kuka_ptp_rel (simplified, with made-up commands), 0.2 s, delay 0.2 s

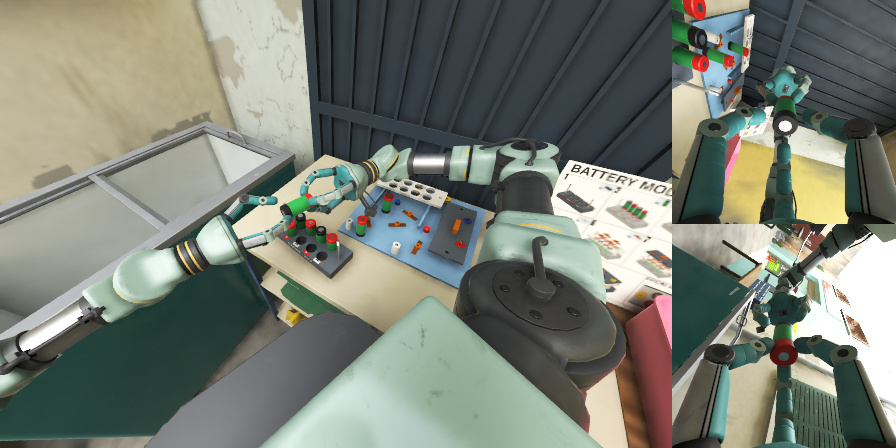R joints 76 74 -92 100 -21 75 52, 420 -231 1065, 0 100 0, 0 0 100, 25, tips 0 -21 145, 18 11 145, -17 10 145. L joints 67 27 -82 113 -58 10 -6, 419 -153 1063, 0 -100 0, 77 0 63, 48, tips 0 32 146, 27 -16 147, -27 -16 146. Torso joints 356. Base. Head -37 47. Camera 90 -50 1390, 54 -41 -73, -60 -80 0

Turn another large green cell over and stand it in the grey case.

R: GRIP(10.4)
L: PTP_REL {A1 0.03, A2 0.02, A3 -0.04, A4 0.03, A5 0.00, A6 -0.06, A7 0.04}
